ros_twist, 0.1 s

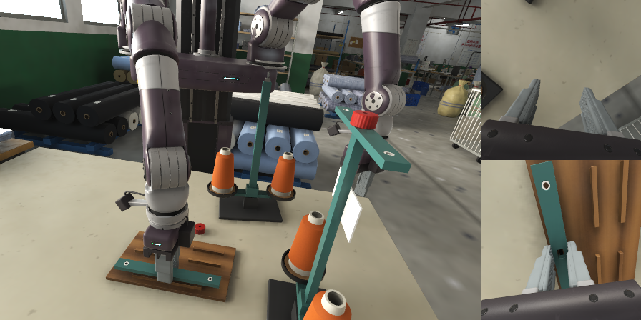R 550 -61 36, 0 0 -100, -97 25 0, 22. L 435 356 150, 0 -1 -100, -40 92 -1, 60. Base. Camera 939 -12 460, -90 16 -42, 12 99 10

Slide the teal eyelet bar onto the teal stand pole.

right_twist: {linear: {x: -0.005, y: -0.001, z: 0.112}, angular: {x: 0.00, y: 0.00, z: 0.00}}
right_gripper: {position: 0.001}
left_twist: {linear: {x: 0.000, y: 0.000, z: 0.000}, angular: {x: 0.00, y: 0.00, z: 0.00}}
left_gripper: {position: 0.060}
cmd_vel: {linear: {x: 0.000, y: 0.000}, angular: {z: 0.00}}
